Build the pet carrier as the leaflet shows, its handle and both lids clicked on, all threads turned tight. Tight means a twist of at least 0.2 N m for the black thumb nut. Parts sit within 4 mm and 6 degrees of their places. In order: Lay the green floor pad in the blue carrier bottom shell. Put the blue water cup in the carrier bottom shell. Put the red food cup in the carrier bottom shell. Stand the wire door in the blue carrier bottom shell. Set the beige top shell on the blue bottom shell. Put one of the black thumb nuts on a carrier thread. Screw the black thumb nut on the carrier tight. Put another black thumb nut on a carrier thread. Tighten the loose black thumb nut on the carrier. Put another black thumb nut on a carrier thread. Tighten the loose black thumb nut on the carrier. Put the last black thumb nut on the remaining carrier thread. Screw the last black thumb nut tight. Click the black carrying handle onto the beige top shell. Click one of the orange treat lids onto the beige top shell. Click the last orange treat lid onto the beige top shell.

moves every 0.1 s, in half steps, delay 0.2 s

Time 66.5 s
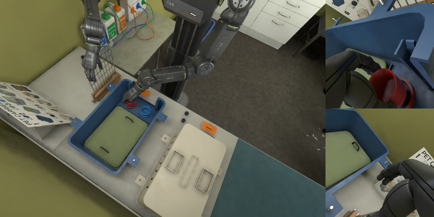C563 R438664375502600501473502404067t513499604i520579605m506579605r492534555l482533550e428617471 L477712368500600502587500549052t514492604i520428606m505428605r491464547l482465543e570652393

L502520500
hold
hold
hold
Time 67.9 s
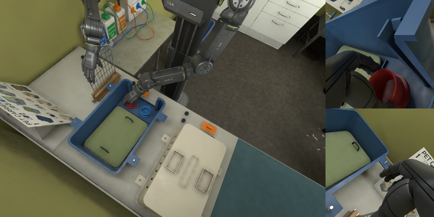C563 R438664375502600501473502404081t513489603i518588604m503589606r490581604l476577590e428617471 L477716368499600502587500549052t512492604i520428606m505427605r491464547l482465543e569652394

R510494503500496500500t500505501i500490501m500495499r500496499l501485503 Lt500492500i500504500m500504500
R522488506500490500500t500511501i500485501m500489499r500488500l500494503 Lt501500500i500499500m500501500
R537474515500476500500t500514501m500488500r500488500l500496502 Lt500501500m500499500
R554456526500460502500t500513500i500489499m500487500r500488500l500497501 Lt500501500i500498500m500498500
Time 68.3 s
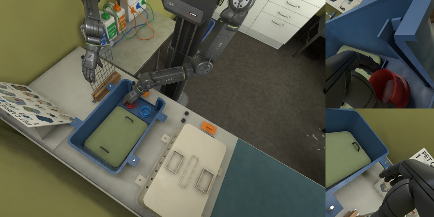C563 R439664375502600501475502403075t513494604i518580606m503584605r490582602l477575591e428616471 L477716368499600502587500549053t512493604i520427606m505427605r491464547l482465543e569652394

R553440536498442502500t500512500i500488500m500487500r500488500l500489501 Lt500502500i500498500m500498500
R541434545498428500500t500513500i500487500m500488500r500488500l500486501 Lt500502500i500497500m500497500
R520440551500418500500t500512500i500489500m500488500r500488500l500489500 L502494500t500506500i500495500m500495500r500502502l500500501
R500452552500414500500t500510500i500495500m500490500r500495500l500496500 L502484500i500497500m500497500r501502503l501502503
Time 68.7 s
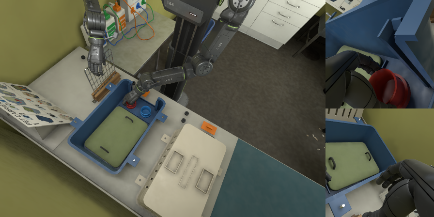C563 R447654381500600501509501400040t513512605i518563605m504567605r490565602l477565592e426610475 L477716368499600502587500549059t512495604i520424606m505424605r491464547l482465543e569652394

R481468551498412500500t500503500i500497500m500495500r500496500l500498500 L502468500r500501505l501502504
R469484550498410498500t500503500m500497500l500499500 L504450502r500501503l500501502
R463494549498412498500m500499500 L504444502l500500502
R461498545498416498500t500507499i500496500m500498500 L504448502r500500502
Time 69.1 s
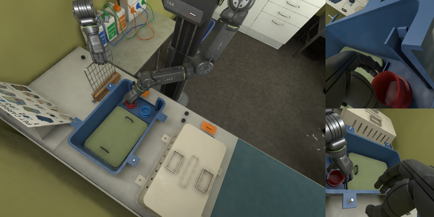C563 R445650389499600501551501414029t513518605i518559605m504560605r490560602l477562592e424603481 L477712368499600502587500549066t512500604i520422606m505422605r491466551l482467547e570652393

R467500538500430498500t500501500i499500500m499500500 L502464500r500500502
R474502530500446498500m500500501 L502480500l501500501
R483502519500466500500i500502500 Lr500500502l500500501
R493500511500482500500 Ll500500501
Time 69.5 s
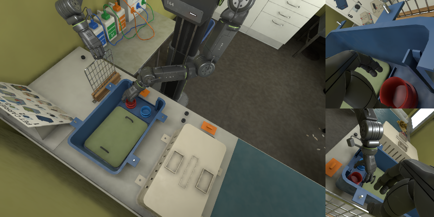C563 R439650395500600500582500442025t513521604i517558605m503559605r490559602l477561592e423602480 L477705368499600502587500549066t512500604i520422606m505422605r491466553l482467548e571652393

Rm500500499 Lr500500502l500500501
Rm500500499 Ll501500501
hold
hold
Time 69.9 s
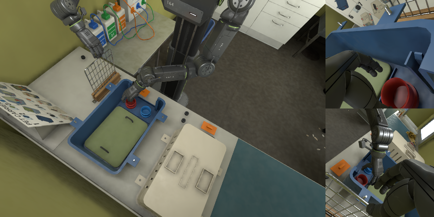C563 R437650397500600500586500449026t513520605i518559605m503559605r490559602l477561592e423603480 L477705368499600502587500549066t512500604i520422606m505422605r492466556l482467550e571652393

Ll500500501
hold
hold
R506498500
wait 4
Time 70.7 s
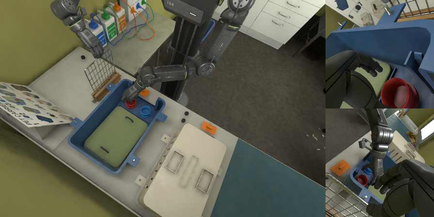C563 R438650396500600500586500449026t513520605i518559605m503559605r490559602l477561592e423603479 L477705368499600502587500549066t512500604i520422606m505422605r492466556l482467550e571652393

R498508498
R496520494500498500500
R493542492
R495556492
R498554496
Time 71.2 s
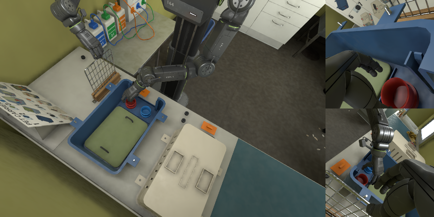C563 R436655395500600500586500449026t513520605i518559605m503559605r490559602l477561592e424604478 L477705368499600502587500549066t512500604i520422606m505422605r492466556l482467550e571652393

R500540498
hold
hold
hold
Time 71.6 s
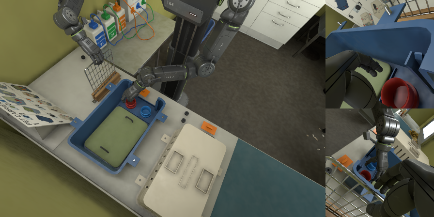C563 R436661395500600500586500449026t513520605i518559605m503559605r490559602l477561592e425608477 L477705368499600502587500549066t512500604i520422606m505422605r492466556l482467550e571652393

hold
Rt500503500i500498500m500498500r500497500l500497500
Rt500505500i500496500m500496500r500495500l500495500
Rt500505500i500496500m500496500r500495500l500495500
Rt500505500i500496500m500496500r500495500l500495500
